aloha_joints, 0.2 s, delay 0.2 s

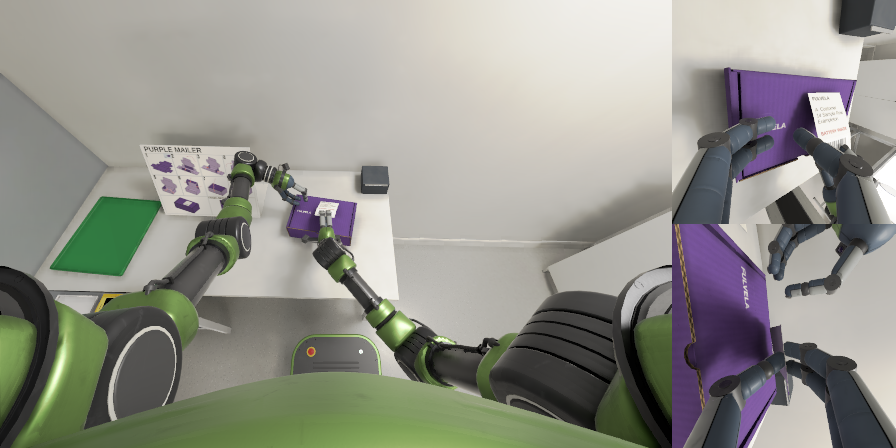R joints -39 0 93 -21 -60 41, 577 42 141, 97 9 -22, 22 -4 97, 0, tips 0 -6 144, 12 7 145, -12 7 146. L joints 8 40 39 67 -103 72, 652 137 141, -6 -50 -87, -17 -85 50, 20, tips 0 19 146, 12 -18 146, -12 -18 146. Torso joints 737. Base. Head 0 60. Camera 101 1 906, 50 0 -87, 0 -100 0
[0.143, 0.705, 0.689, 1.162, -1.795, 1.261, 0.16, 0.000, 0.019, 0.146, 0.012, -0.018, 0.146, -0.012, -0.018, 0.146, -0.687, -0.008, 1.618, -0.369, -1.054, 0.720, 0.00, 0.000, -0.006, 0.144, 0.012, 0.007, 0.145, -0.012, 0.007, 0.146, 0.737, 0.000, 0.000, 0.000, -0.002, 1.046]

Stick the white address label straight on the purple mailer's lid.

[0.005, 0.653, 0.766, 1.174, -1.672, 1.330, 0.15, 0.000, 0.019, 0.146, 0.012, -0.017, 0.146, -0.012, -0.018, 0.146, -0.617, 0.064, 1.616, -0.099, -1.305, 0.602, 0.00, 0.000, 0.004, 0.140, 0.012, -0.003, 0.141, -0.012, -0.001, 0.142, 0.737, 0.000, 0.000, 0.000, -0.002, 1.046]
